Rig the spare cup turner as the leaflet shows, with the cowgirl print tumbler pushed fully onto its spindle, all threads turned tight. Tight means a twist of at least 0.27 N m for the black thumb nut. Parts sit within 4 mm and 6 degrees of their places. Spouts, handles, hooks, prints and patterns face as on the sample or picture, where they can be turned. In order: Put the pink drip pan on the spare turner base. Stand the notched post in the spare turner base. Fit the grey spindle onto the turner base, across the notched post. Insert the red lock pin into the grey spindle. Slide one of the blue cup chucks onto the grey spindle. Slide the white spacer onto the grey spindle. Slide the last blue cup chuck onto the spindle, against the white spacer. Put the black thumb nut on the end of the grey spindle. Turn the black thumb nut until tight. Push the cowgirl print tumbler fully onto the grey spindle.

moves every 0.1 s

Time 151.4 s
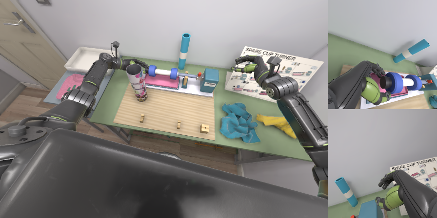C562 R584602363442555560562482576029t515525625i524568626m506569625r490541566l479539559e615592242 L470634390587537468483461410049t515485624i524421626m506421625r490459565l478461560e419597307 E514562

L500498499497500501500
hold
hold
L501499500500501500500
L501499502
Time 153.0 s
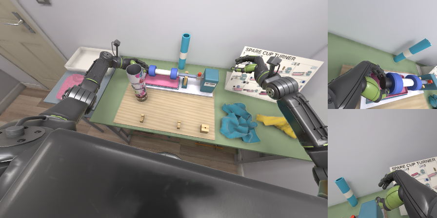C562 R584602363442555560562481576029t515525625i524568626m506569625r490541566l479539559e615592242 L471634391587537467483460410029t515474624i523430625m506431625r490459563l479461557e420596309 E514562

L500498499507500499500t504463485i498521494m499518493r500500497l501500497
L499497498514500497500t503465486
L499497496523500495500t502468487i498520494m500516494r500500497l501499498
L499498495529499495500t501471490i498517495m500514495r500499497l500500498
L499499495531499494500t499475492i498514496m501511496l500500498
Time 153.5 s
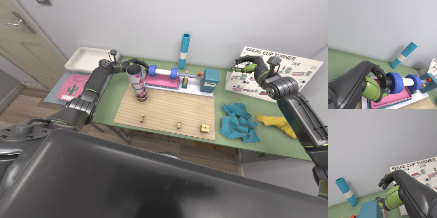C562 R584602363442555560562481576029t515525625i524568626m506569625r490541566l479539559e616592242 L470633390589541481481496402029t519474624i524430625m505432625r490459559l479461554e418603302 E514562

L500499496530499494500t497478493i498513496m501509496r500499497l500500498
L500499497526499495500t495481494i498513497m501509496l500499498
L500498498520499497500t493482495r500499498
L500498499512499498500t493480494i499516496m501510496l500499499
Lt493477492i499517495m501512495r500499499l500499499
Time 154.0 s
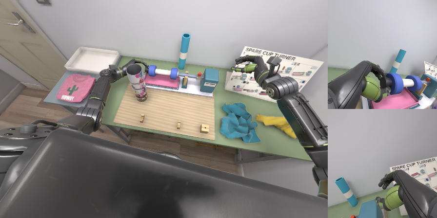C562 R584602364442555560562481576029t515525625i524568626m506569625r490541566l479539559e615592242 L470633390592539496483530406029t520475624i523430626m506431625r490458556l479460551e423610296 E514562

Lt493475492i499515496
Lt492475492l500499500
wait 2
L501499498507500499500
L501499497513500498500t491476492
L501500497520500496500
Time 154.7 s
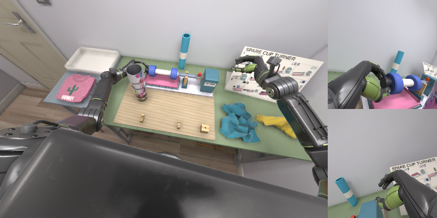C562 R584602364442555560562481576029t515525625i524568626m506569625r490541566l479539559e616592242 L470634390593537500484541410029t520474624i524430626m506431625r490457556l478458551e425610296 E514562

L501500497524500495500t490476492
L501499497522500496500
L501499498517500498500t489477492i499514496
L501498498510500499500
L501498498505500499500
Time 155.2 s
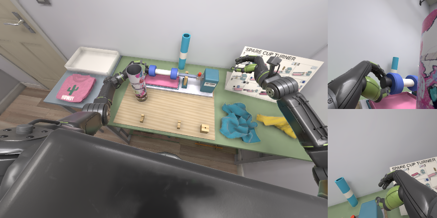C562 R584602363442555560562481576029t515525625i524568626m506569625r490541566l479539559e616592242 L470634390595531510487565425029t519474624i524430625m506431625r490457556l478458551e431608301 E514562

hold
Lt488476492
hold
L500499499505500500500
L500499499509500499500
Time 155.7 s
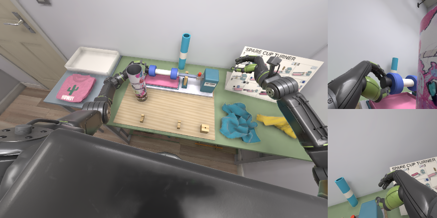C562 R584602364442555560562481576029t515525625i524568626m506569625r490541566l479539559e616592242 L470634390595530510487566426028t519474624i524430625m506431625r490457556l478458551e431607302 E514562

L500500499511500499500
L501499498511500499500e503473526
L501497497507500499500t491477492i498515496e501480518
Lt498479493m500509496
hold
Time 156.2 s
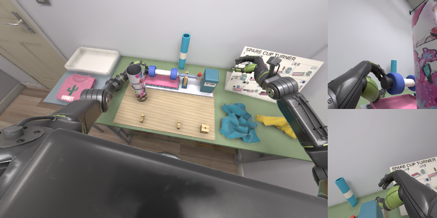C562 R584602363442555560562482576029t515525625i524568626m506569625r490541566l479539559e615592241 L470634390596526514489575435024t505472622i525431625m506435624r490457556l478458551e432599311 E514562

Lt506482495i498512497m500505498
Lt507483496m500504498
Lt508484496i498511497
Li498511498m500504499
Lt506488497i498508498m500503499
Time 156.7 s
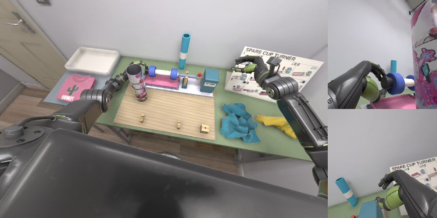C562 R584602363442555560562482576029t515525625i524568626m506569625r490541566l479539559e616592242 L470634389596526514489575435025t507473623i525431625m506435624r490457556l478458551e432599311 E514562

Lt501496500i499503500m500501500
Lt499501500i500499500m500499500
Lt499503500i500497500m500497500
Lt500504500i501494500m500494500
Lt505509500i500491500m500488500r500500503l501502502
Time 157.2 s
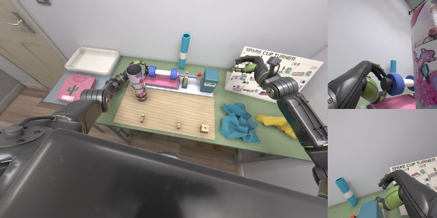C562 R584602363442555560562481576029t515525625i524568626m506569625r490541566l479539559e615592242 L470634389596526514488576436035t505479623i525427625m506431624r490457556l478458551e432599311 E514562

Lt509509501i499494500m500490501r500501504l501502505
Lt509507501r500502507l500501504
Lt505502501i499499500r500501504l500501503
Lt502499500r499500504l500500502
L499499499r500500502
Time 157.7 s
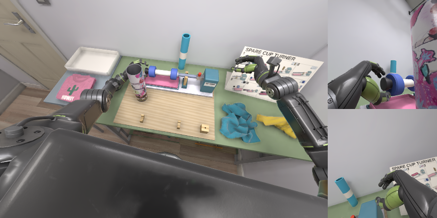C562 R584602363442555560562481576029t515525625i524568626m506569625r490541566l479539559e615592242 L470634390595526514488576436048t514485624i524422625m506422625r490459563l478461556e432599311 E514562

L499499498496500501500r500500502l500500502e499517484
L499498497492500501500r500500502e496531470
L499498495489500501500r500500502l500500502
L500497498482500502500
L500498500473501502500r500501501l501500501
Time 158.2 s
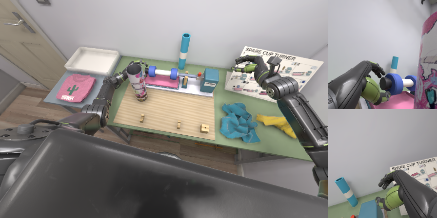C562 R584602363442555560562481576029t515525625i524568626m506569625r490541566l479539559e616592242 L470634389595532506485558420047t515485624i524422625m506422625r490459566l478461559e429609300 E514562

L500499501468502502500
L499499502466501502500
L500499502466500502500
L500499501466500501500
L500498501466500501500
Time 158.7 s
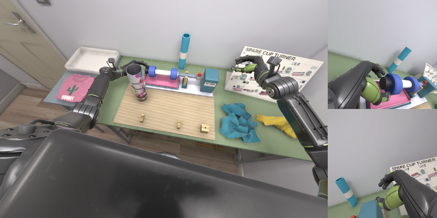C562 R584602364442555560562481576029t515525625i524568626m506569625r490541566l479539559e616592242 L470634389593532484483499401047t515485624i524422625m506422625r490460566l479461559e421607298 E514562

L499499501468500502500
L499499501473499502500
L499499500480499501500
L500499499489500500500
hold
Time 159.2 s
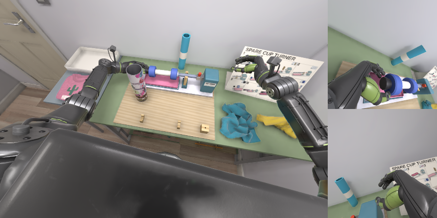C562 R584602363442555560562482576029t515525625i524568626m506569625r490541566l479539559e615592242 L470634389593526473484463408047t515485624i524422625m506422625r490460566l479461559e419601304 E514562

hold
L500498499
Lt500495500i500505500m500504500
Lt501496500i500504500
Lt501484498i499507499m500507498r500500498l500500499
Lt500496500i500505500m500505500r500500499l500500501
Lt500497500r500499500l500500501
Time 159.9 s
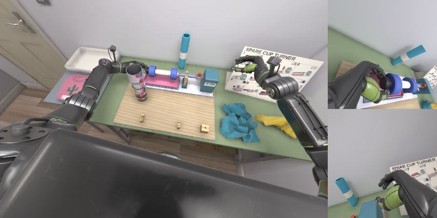C562 R584602363442555560562481576029t515525625i524568626m506569625r490541566l479539559e616592242 L470634389593526473484463408033t515476624i523428625m506428624r490460565l479461559e419600305 E514562

Lt500497500i500501500m500501500r500500501l500500501
Lt502479494i499508498m500507497r500500498l500500498
Lt504464486i498516495m500515494r500500497
Lt504461483i498519494m499518493l501500497
L500498499503500500500t504461483i497521494m499520493r500500497l501499497
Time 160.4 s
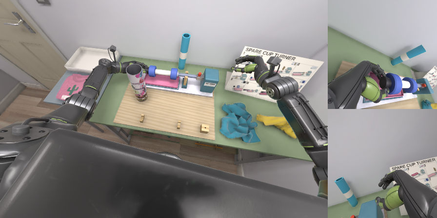C562 R584602364442555560562481576029t515525625i524568626m506569625r490541566l479539559e616592242 L470634389593526473484463408029t516473623i524429625m506430624r490460563l479461558e419600305 E514562

L500498500507500499500r500500497
L500498499506500498500t504463484m500519493l501500498
Lt504466486i498519495m501517494r500500497l500500498
Lt503469488i499517495m501515494l500500498
Lt502471490i499516496m501513495r500499497l500500498
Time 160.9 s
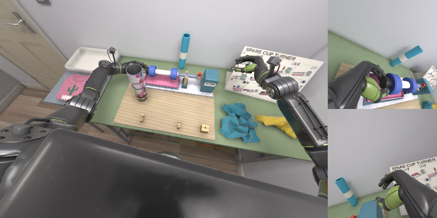C562 R584602363442555560562481576029t515525625i524568626m506569625r490541566l479539559e616592242 L470634389593526475483470406029t516474624i523429625m506430625r490460559l479460554e419602303 E514562

L501498500501500500500t501475492i499514497m500512496l500499498
L501498500505500499500t501476492i498513497m500511496
L501498500511500498500t501477493r499499498
L501498499514500498500t501478493i498512497m500510496l500499499
L500498499514500498500t500476493i499513497m500511496r499499499
